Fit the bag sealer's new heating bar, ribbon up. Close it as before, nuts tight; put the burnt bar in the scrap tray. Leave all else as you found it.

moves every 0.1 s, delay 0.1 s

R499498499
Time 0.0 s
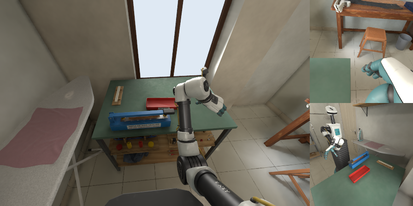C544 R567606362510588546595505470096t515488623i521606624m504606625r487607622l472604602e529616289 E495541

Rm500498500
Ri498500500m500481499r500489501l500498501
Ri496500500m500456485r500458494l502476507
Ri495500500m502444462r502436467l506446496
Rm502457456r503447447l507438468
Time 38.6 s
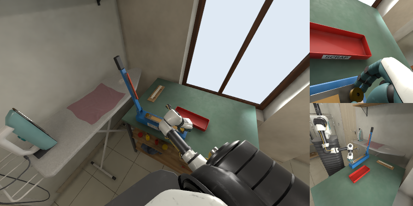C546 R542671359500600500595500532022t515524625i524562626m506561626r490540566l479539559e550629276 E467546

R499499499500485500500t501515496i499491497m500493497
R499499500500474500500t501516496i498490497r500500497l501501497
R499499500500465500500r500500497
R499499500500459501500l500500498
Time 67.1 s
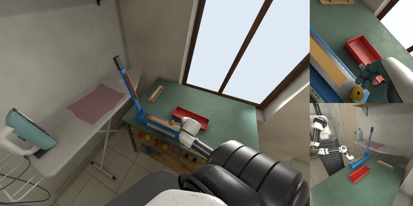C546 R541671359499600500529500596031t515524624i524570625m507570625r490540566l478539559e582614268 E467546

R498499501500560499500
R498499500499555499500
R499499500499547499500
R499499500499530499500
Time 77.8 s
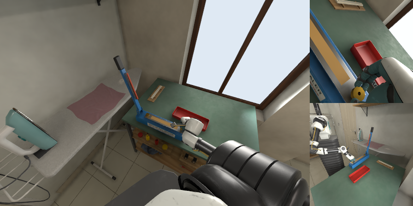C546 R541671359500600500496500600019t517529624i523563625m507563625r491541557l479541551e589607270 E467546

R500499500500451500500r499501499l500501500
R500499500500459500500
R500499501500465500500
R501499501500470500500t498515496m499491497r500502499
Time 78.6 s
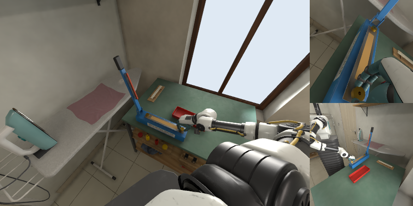C546 R541671359500600500413500550019t516529624i523563625m506564625r490543556l478542551e601578293 E467546

R500499501499467500500
R500499501500462500500
R500499501500457500500
R500499501500454500500t497514496
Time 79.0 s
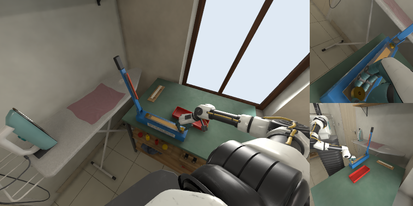C546 R541671358500600500401500511019t516529624i523563625m506564625r490543556l478542551e597583297 E467546

R499499501499450500500
R499499501499449499500
R499499501499451499500
R499499501499457499500
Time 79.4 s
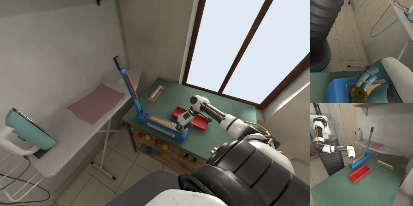C546 R541671358500600501413500451019t515529624i523563625m506564625r490543556l478542551e583600301 E467546

R499499501499471499500
R499499500499485499500
R499499500t496514496i499493498m500491496
hold
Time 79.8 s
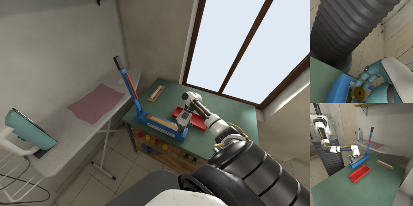C546 R542671358500600500441500420019t515529624i523563625m506564625r490543556l478542551e571607305 E467546

hold
R499498500500500500500
hold
hold
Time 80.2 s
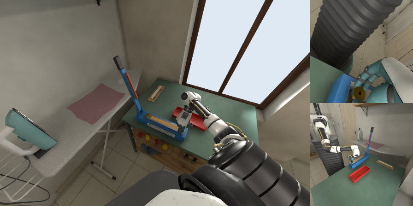C546 R542671358500600500441500419019t514529624i524563625m506564625r490543556l478542551e570608305 E467546

hold
R498499500500502500500t499511497i500495499m500492497
R498499501500506500500t500504499i500498499m500497499
R498499501500514499500t500499500i500501500m500501500
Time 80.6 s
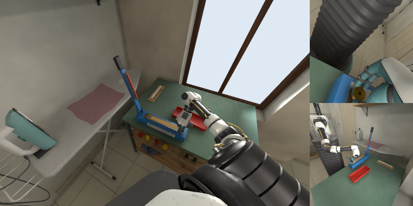C546 R542671358500600500440500420019t513529624i524562625m506564625r490543556l478542551e570607305 E467546

R498499501500523499500t500497500i499504500m500503500
R499499500500536500500t500495500i499505500m500505500
R499499500500546500500m500504500
R500498499500551500500m500502500
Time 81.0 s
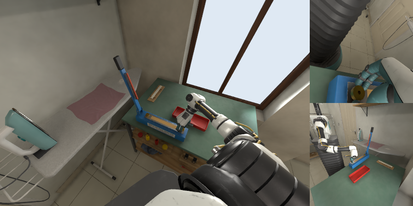C546 R541671358500600500417500445027t513525624i523567625m506568625r490543556l478542551e578603302 E467546

R499498499500550500500i500502500r500498504l501498502
R499498499501548500500t501500500l501497503
R499498499501544500500r500498507l500499504
R500498499500540500500r500500504l500499503
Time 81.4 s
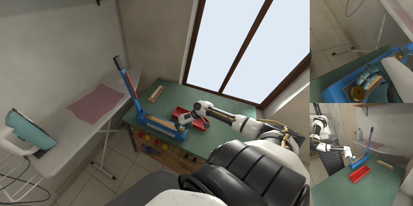C546 R541671359501600500400501506030t514524624i523569625m506570625r490541559l479539553e594588297 E467546

R499499500500534501500t501500500m501500500r500500503
R498499500500529501500r500500502l500500502
R498499500501526500500r500500502l500500502
R498498499500525500500r500500502
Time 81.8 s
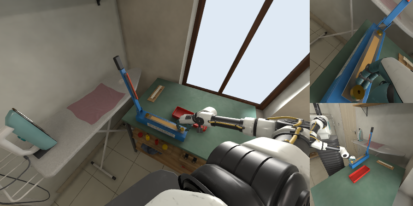C546 R542671359500600499412501547030t515524624i523569625m507570625r490541563l478539556e600577295 E467546

R498498499500526500500r500500502l501500502
R498498499501529500500
R499499499501532500500r500499501l501500502
R499499500501539500500r500499501
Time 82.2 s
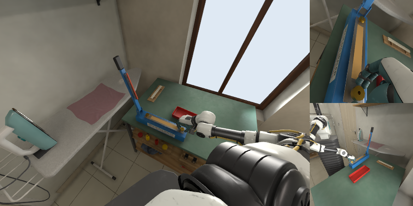C546 R541671358500600499434501575030t515524624i523569625m507570625r490541565l479539559e601583286 E467546

R499498501500547500500
R499498501500553500500
R498498501500557499500
R498499501500559499500
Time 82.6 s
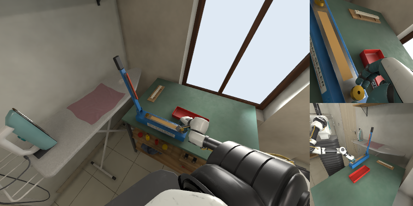C546 R541671359499600499489500599030t515524624i523569625m507570625r490540566l479539560e594600273 E467546

R498499500500559499500
R499499500500559499500
R499499500500560499500
R498500501499555499500
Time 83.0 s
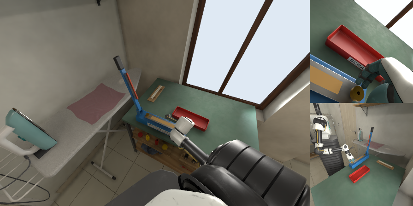C546 R542670359499600500562500578030t515524624i523569625m507570625r490540566l479539560e569623267 E467546

R498500501499548499500
R499499500499532499500
R499498500500515499500
hold
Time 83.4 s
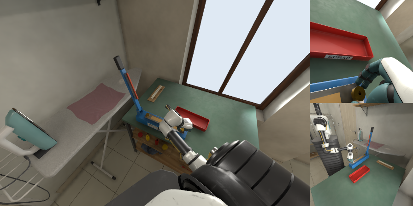C546 R542671358500600500594500534030t515524624i523569625m507570625r490540566l479539560e551629275 E467546

R500498500500500500500
hold
hold
Rt500504500i500496500m500495500
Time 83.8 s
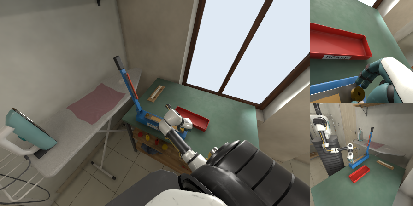C546 R542671359500600500595500533030t515524624i523569625m507570625r490540566l479539560e550629276 E467546

hold
R499499499t500504500m500495500
Rt500499500i500496500m500495500
Ri500496500m500495500
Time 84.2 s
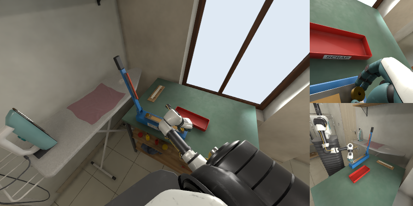C546 R542671359500600500594500533024t515526624i523566625m507565626r490540566l479539560e550629276 E467546

Ri500496500m500499499
Ri500496500
Rt500505499i500499499m499496498
Rt501511498i499497499m499493498r500500497l500500498
hold
R499499500500498500500t500511498i499495499m500493498r500500497l501500497
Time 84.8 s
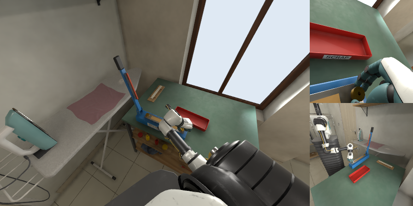C546 R542671358500600500594500533021t515527624i523563625m506563625r490540565l479539559e550629276 E467546

R499499500500490500500r500500497l501501497
R499499500500479500500r500500497
R499499499500464500500m500493497r500500497l500500498
R499499500500453500500r500500497l500500498
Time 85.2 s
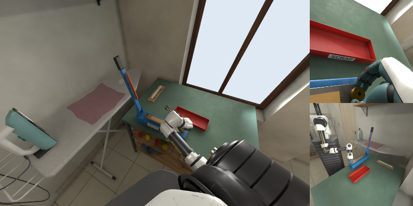C546 R542671359500600500587500549020t515527624i523562625m506563625r490540561l479540555e552629274 E467546

R499499499500447500500t500511497l500500498
R499499499500446500500t500513496i499494498m499492497r500501497l500501498
R499499499500446500500t500515496l500501498
R499499500500446500500t500515496i499493498m499491497l500501498
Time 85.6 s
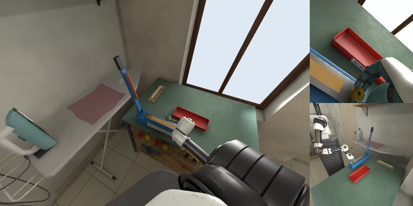C546 R541671359500600500537500593020t516527624i523562625m506562625r490540558l479540553e571621267 E467546

R500499500500447501500t499515496r500501499
R500499500500447501500l500501499
R500499499500450501500r499501499
R500499500500454500500
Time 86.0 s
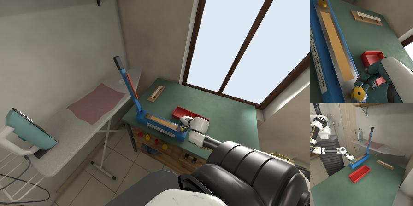C546 R541671359500600500468500595019t516528624i523562625m506562625r490541557l478541551e594600273 E467546

R500499500500461500500
R500499500500466500500t498514496m500490496r500502499
R500499500499471500500
R501499500499473499500
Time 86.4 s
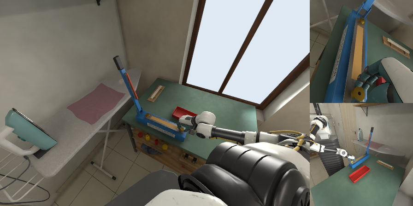C546 R541671358500600500426500567019t516528624i523562625m506562626r490543556l478542551e601584286 E467546

R501499500500474499500
R501499500500474499500
R501499500500473500500
R501499501499469500500
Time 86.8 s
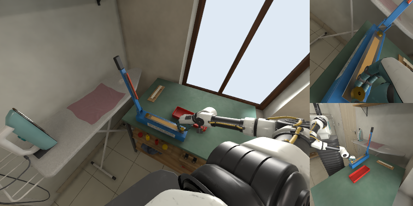C546 R541671358500600500408500539019t516528624i523562625m506562625r490543556l478542551e601577295 E467546

R500499500499461500500
R500499500500455500500
R500499500500452500500
R500499501500452499500
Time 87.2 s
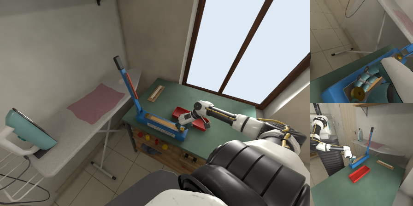C546 R541671358499600501401499489019t516528624i523562625m506562626r490543556l478542551e595587297 E467546

R500499501499455499500
R500499500499459499500
R500498500499467499500
R499497500500474498500
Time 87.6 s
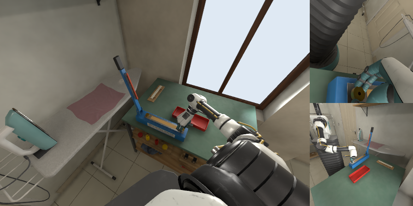C546 R541671358499600500422499437019t515528624i523562625m506562626r490543556l478542551e580602302 E467546

R499497501500481498500
R500496501500485499500
R500496500500491499500
Rt498514496m500490495
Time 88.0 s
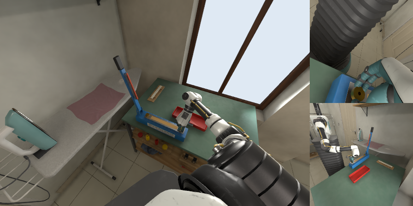C546 R541670358499600500440499420019t515528624i523562625m506563626r490543556l478542551e572607305 E467546

hold
Rt498509497i500496498m500492496
Rt499510497m500490496
R499494501500501500500t500513496i499494498m500489495
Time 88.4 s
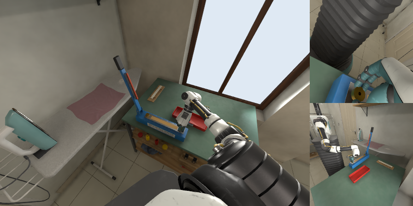C546 R541670358500600500441500419020t513528624i524562625m506563625r490543556l478542551e571607305 E467546

R500486501500502500500t500515496
R507478502500506500500
R519474504500512499500t501515496
R534479504500519499500t502513497i499496499m499490496
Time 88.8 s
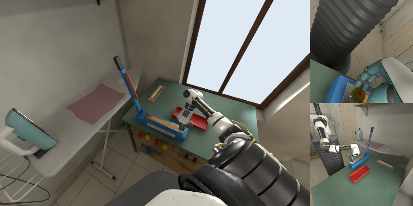C546 R543665359500600500438500422019t513527624i524561625m507563625r490543556l478542551e574604305 E467546

R548487502500524500500t502512497i499497499m499491496
R557497497500528501500t502511497
R559505492500529501500t501513497m499490496
R557512485500528500500t501515496i499495499
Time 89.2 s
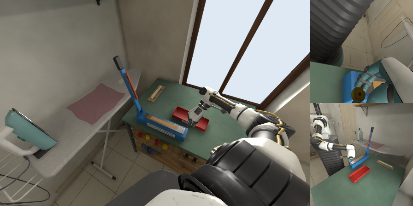C546 R561662359500600500416500446020t514527624i523561625m507562625r490543556l478542551e591586304 E467546

R552517478500526500500t501516496
R547520472500523500500m500490496
R543523467500521499500
R538527463500518500500
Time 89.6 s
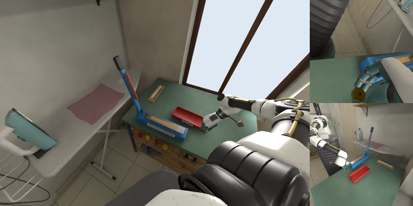C546 R581669351500600500403500476019t514527624i523561625m506562625r490543556l478542551e599567304 E467546

R533531460500516500500
R525534462500513500500t501513497i500496499
R516535470500509500500t501510498i500497499m499492497
R508532480500505500500
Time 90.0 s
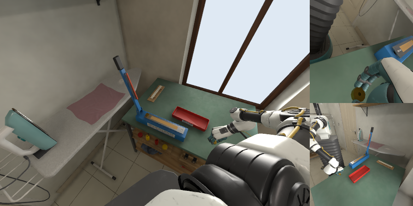C546 R593682338500600500400500496019t514527624i523561625m507562625r490543556l478542551e601569298 E467546

R501525490500503500500
R498515497t502513497m500491496
Rt501511497i499498499m500492497
hold
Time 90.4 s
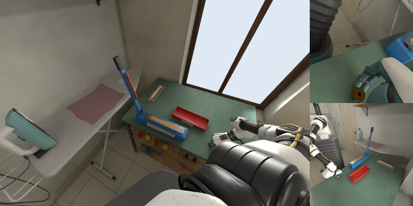C546 R595691334499600500400499500020t515527624i524561625m507562625r490543556l478542551e600582291 E467546

Rt501513497i499497499m499492497
R499499500t501515496i500496499m499491496
Rt501511497m500493497
Rt500504499i500499500m500497499
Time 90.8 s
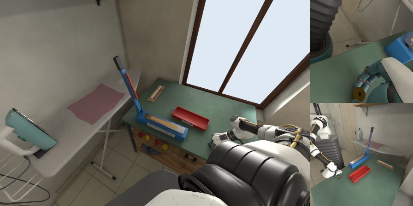C546 R595691335500600500400500500019t515527624i523562625m506562625r490543556l478542551e600582291 E467546

Rt500498500i499501500m500501500
Rt500497500i499504500m500503500
Rt500495500i500506500m500505500
Rt500492500i500510500m500512500r500498504l501498502
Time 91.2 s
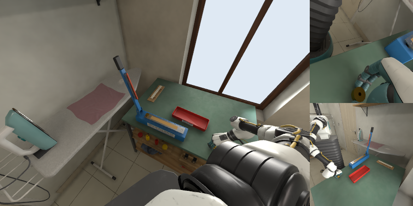C546 R595692335500600500400500500024t515525624i523564625m506564625r490543556l478542551e600583290 E467546

Rt500492500m500509500r500499503l500499503
Rt500492500i500505500r500498507l501498506
Rr500499504
Rt500500501l500499502
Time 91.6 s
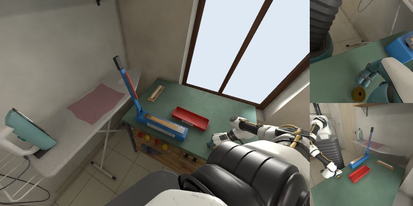C546 R595692334500600500400500500041t515516624i523572625m506574625r490541561l479540555e600583290 E467546

R499496500t500506500m500499500r500499504l500500503
R499490500t501513499i500497500m500496499r500500502l500500501
R498484501t501518497i500494499m500493498r500500498l501501499
R494482510501501499500t501516497i500493499m500493498r500500497
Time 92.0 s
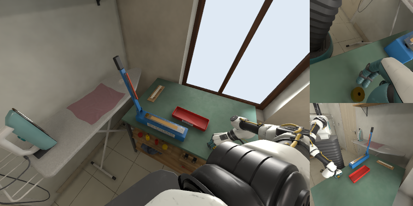C546 R595690334500600500400500500033t515523624i523571625m506571624r490541565l478539558e600581291 E467546

R488484520502501498500t499494501i501503500m500503501r500500502l500500502
R480485534506502496500i501506501r500500502l500499503
R473485544509503494500m500506502r500500502
R467485549513504494500t500495501r500500502
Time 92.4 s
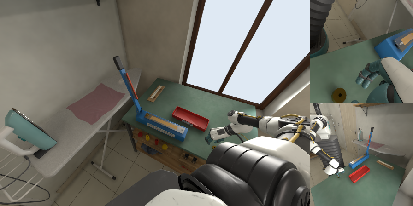C546 R590685344503600505400503502034t515523624i524572625m506572625r490541565l479539559e601575295 E467546

R462485549515505495500
R460485545516506496500r500500501
R458486543516507498500
R457487539515507501500
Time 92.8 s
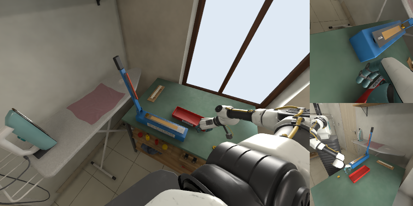C546 R577680362511597522401509510038t515520625i524573625m506573625r490540566l479539559e600570299 E467546

R455488537514508503500
R453487534512509505500
R448487534511511508500
R445486532508513510500
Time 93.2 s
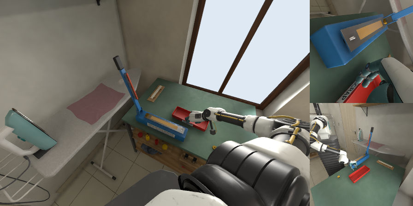C546 R560675377510592537402502521038t515520625i524573625m506573625r490540566l479539559e599578296 E467546

R443487528504514512500
R441488524500517513500
R440488522497520514500
R441488518494523514500
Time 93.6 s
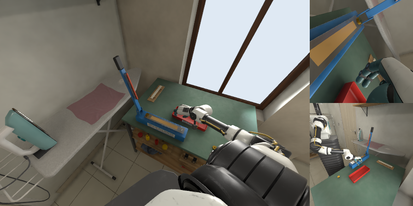C546 R539670388503592539409486540038t515520625i524573625m506573625r490540566l479539559e589599291 E467546

R443488515492526514500
R448489510490528513500
R452491507489529512500
R457492504490529510500
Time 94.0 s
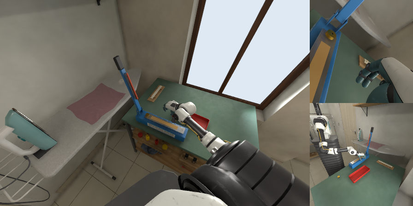C546 R518667393498596528432478570038t515520625i524573625m506573625r490540566l479539559e569617290 E467546

R461493503490530508500
R465493501491531506500
R467494500491531504500
R469494499491531503500
